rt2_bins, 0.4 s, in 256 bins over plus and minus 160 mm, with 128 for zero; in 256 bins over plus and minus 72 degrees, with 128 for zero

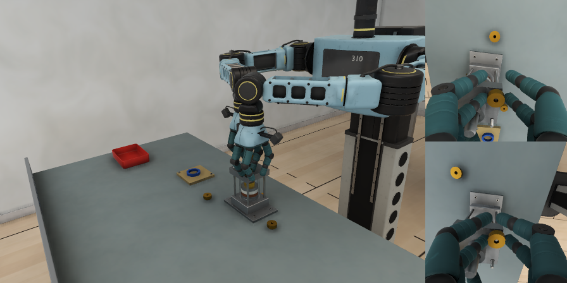R 495 -51 144, 0 1 -100, -99 -12 0, 4, tips 19 -12 129, 19 8 127, -19 18 131, -19 -18 131. L 551 45 144, 1 0 -100, 99 10 1, 23, tips 19 20 131, 19 -19 131, -19 -20 131, -19 19 131. Base. Camera 1025 622 530, -49 -79 -37, -83 55 -6

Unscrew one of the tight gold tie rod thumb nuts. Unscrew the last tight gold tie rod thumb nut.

0 118 132 128 128 129 50 196 128 124 129 128 134 130 128 134 130 128 120 130 139 123 128 128 129 44 197 128 128 128 128 128 128 128 127 128 128 130 128 128 128 128
